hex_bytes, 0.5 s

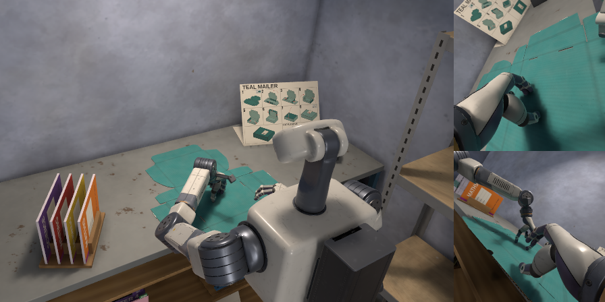R 217 1024 1248, -72 68 15, -64 -73 24, 49, tips 15 14 124, 24 78 125, 6 79 125, -10 41 66, -22 39 59. L 44 1066 1334, 0 100 0, -40 0 -92, 49, tips 15 -15 124, 24 -78 126, 6 -79 125, -10 -40 66, -21 -39 59. Base. Camera 1923, 4 54 84, 100 -8 0

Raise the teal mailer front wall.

ADC68293454C9086337CC8008008008008008008008008008008008008008008007FE7FE89580A80B80F7CF8008008007F47FD7FF800800800800800800800800800800800800
